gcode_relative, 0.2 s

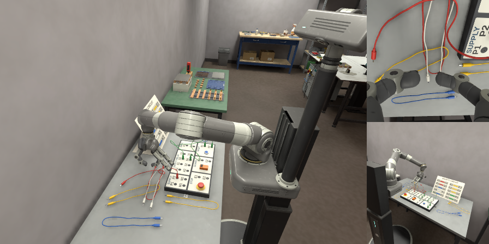R 597 -19 994, -3 21 -98, -100 7 5, 23, tips 0 -24 158, 30 125 157, 0 22 160, -30 125 157. Base. Camera 303 886 1844, 10 -85 -51, -99 -13 2

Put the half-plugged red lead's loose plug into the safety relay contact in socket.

G91 G1 X47.4 Y9.3 Z-8.0 A1.2 B1.3 C-5.6 S22.8
